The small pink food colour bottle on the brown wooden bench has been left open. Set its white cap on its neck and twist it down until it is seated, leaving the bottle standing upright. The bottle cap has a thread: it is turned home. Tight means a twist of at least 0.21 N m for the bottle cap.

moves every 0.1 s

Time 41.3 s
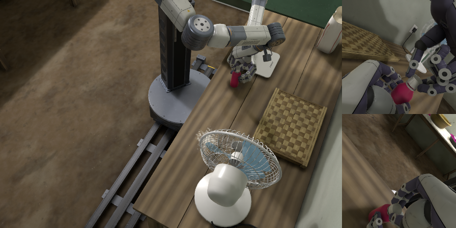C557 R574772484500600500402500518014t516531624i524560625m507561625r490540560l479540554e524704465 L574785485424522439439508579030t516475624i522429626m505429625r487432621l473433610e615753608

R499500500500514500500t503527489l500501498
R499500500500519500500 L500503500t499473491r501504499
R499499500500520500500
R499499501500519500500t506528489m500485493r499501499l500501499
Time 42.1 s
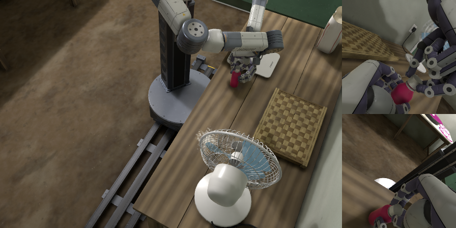C557 R573772484500600500415500553014t510531624i524558625m506561625r490542556l478542551e520707463 L574785485424522440440508579031t516475624i522429625m505429625r488431621l473433610e615752608

hold
R500499500500506500500t512528489i497489495m499485493
R499499499500512500500t512527489
R499500499500516500500
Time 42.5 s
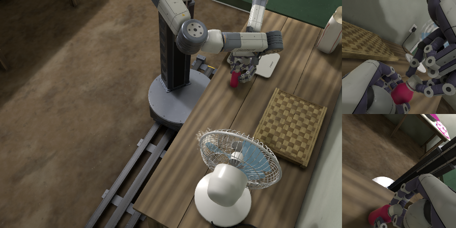C557 R573772484500600500418500557014t511531624i525558625m506561625r490543556l478542551e519708462 L574785485424522440440508579031t515475624i522429625m505429625r488431621l473433610e616752608

R499500499500515499500t513528489e491496493
R500499500500510500500t513530488i497488496m499483492
R500499500500505500500t513531486i497488495m499482491 Lt500474491i498516495r500504499
Rt514531486
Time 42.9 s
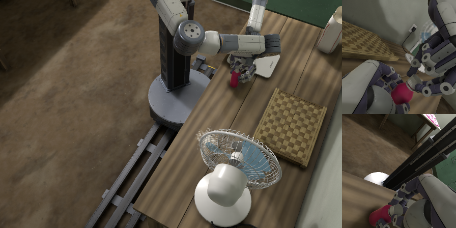C557 R573772484500600500428500569013t511531624i524557625m506562626r490543556l478542551e517707461 L574785485423522440440508579031t515475624i522429625m505429625r488431621l473433610e616752608

Rt514531487
Rt514530487 Lt500471490i499517495m500509497
R500499500500504500500 Lt501469489i499519495
R500499500500509500500 Lm500510497
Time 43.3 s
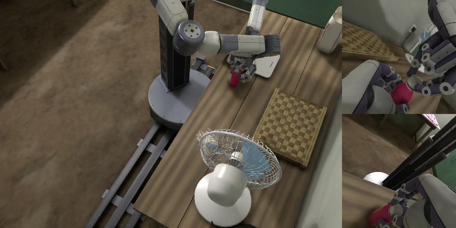C557 R573772484500600500428500570013t512531624i524557625m506562626r490543556l478542551e516707460 L574785485423522440440508580031t515475624i521429625m505429625r488431621l473433610e616752608

R500499500500511500500t515530487i497489495m500483491
hold
hold
Lt501471490i499518495m500509497
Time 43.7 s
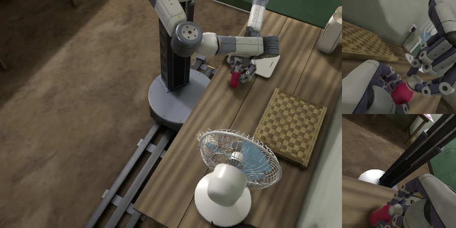C557 R573772484500600500435500576013t512531624i525557625m508562625r490543556l478542551e515707460 L574785485423522440440508580031t515475624i521429626m505429625r488431621l473433610e616752608

hold
Rt512523492i497491497m497486494
Rt504508498i499497499m499495498 Lt500472491i500517495
Rt500499500i500501500m501501500
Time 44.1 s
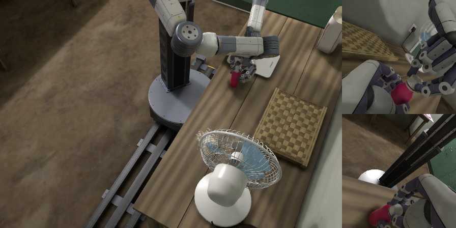C557 R573772484500600500435500576014t512530624i524557625m507563626r490543556l478542551e515707460 L574785485423522440440508580031t515475624i521429626m505429625r488431621l473433610e616752608

Rt500497500i500504500m501503500
Rt501496500i500506500m501505500
Rt503494500i501511500m499508499r500498504l500499504 L500503500
Rt504495500i500510500m499504500r500499504l500499503
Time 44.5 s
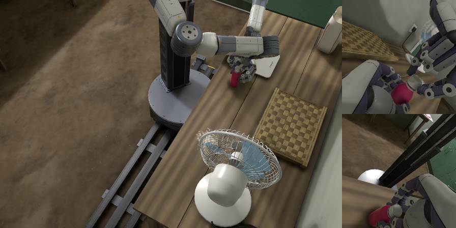C557 R573772484500600500436500577023t512526624i525562625m509567626r490543556l478542551e514707460 L574785485424522440440508579031t515475624i522429626m505429625r488431621l473433610e615752608

Rt503498500i499506501m498502500r500498507l501498506
R500500500t501496500i499507500m499504500r500499504l500499503 Lt500479494i499513497m500506498r500503500
R500494500t500486500i499515500m499514500r500500503l500500503 L500501500t500493498i500505499m500502499r500501500
R500487500500500499500t500487500r500500502l500500502 L500500500t500501500i500499500m500499500r500499500l500499500
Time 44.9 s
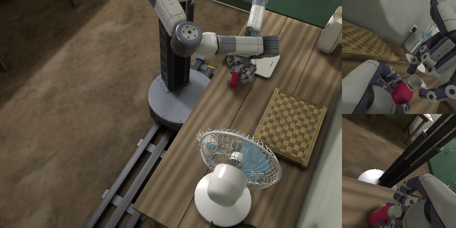C557 R573772484500600500436500577036t515521624i524572625m507572625r490541563l478540556e514707459 L574785485424523439439508579031t516475624i521429626m505429625r488431622l473433610e615752608

R500478500500500498500r500500502 L500499500t500503500i500497500m500497500r500497500l500496500
R499472500499500497500i500503500r500500502 Lt500505500i500495500m500495500r500495500l500494500
R497468501497500495500r500500502l501500501 Lt499518500i500484500m500483500r500485500l499480500
R494468502496500493500 L501499501t499519500i500483500r500485500l500481499
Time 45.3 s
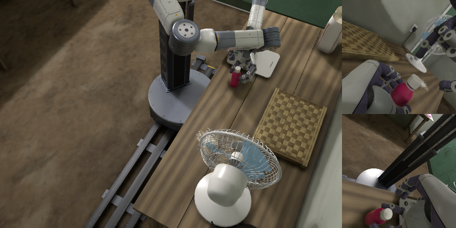C557 R573762484504600498436504577059t515510624i524584625m506584625r490541565l478540558e511702456 L574785485424523440439508579046t516482624i522422626m505422626r488425622l473424610e615752608

R490470505495500489500r500499501 L505498505t500514500i499489500r500485500
R486474506494500486500l500499501 L512495510t500505500r500492500
R483479508493500484500 L521492516m499499500l500499500
R481484509492500484500 L527488520
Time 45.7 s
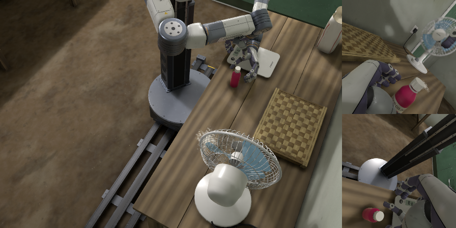C557 R568751486521597490438522576060t515509624i524584625m506584625r490540566l479539560e500696451 L579783488424523439439508579070t515496624i521410626m505411625r488410622l473410609e619749611

R482490510493500486500 L529485522
R484494509495500489500 L529483522l499498500
R487497507497500492500 L525483520
R490498504498500494500 L520486516
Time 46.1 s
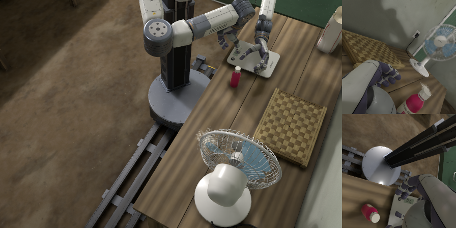C557 R563748489535592482443536573060t515509624i524584625m506584625r490540566l478539560e489695448 L588778496424523439439508579070t515496624i521410626m504411625r488410622l472409609e628738618

L515489511l500499500
R498500501499500499500 L510492507
L505496504
hold
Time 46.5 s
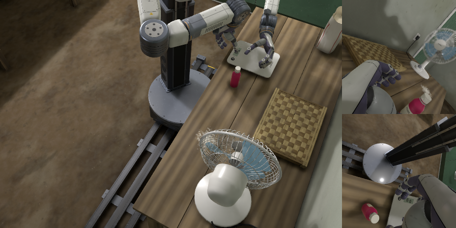C557 R561747490539590481444540573060t515509624i524584625m506584625r490540566l478539560e487695448 L594773500424523439439508579070t515496624i521410626m504411625r488410622l472409608e632733621

hold
hold
hold
hold
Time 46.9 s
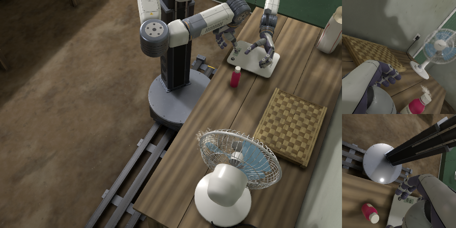C557 R561747490539590481444540573060t515509624i524584625m506584625r490540566l478539560e487695448 L594773500424523439439508579070t515496624i521410626m504411625r488410622l472409608e632733621

hold
hold
hold
hold
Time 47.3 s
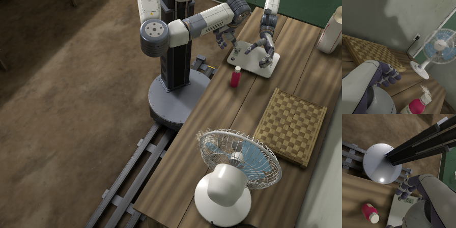C557 R561747490539590481444540573060t515509624i524584625m506584625r490540566l478539560e487695448 L594773500424523439439508579070t515496624i521410626m504411625r488410622l472409608e632733621

done
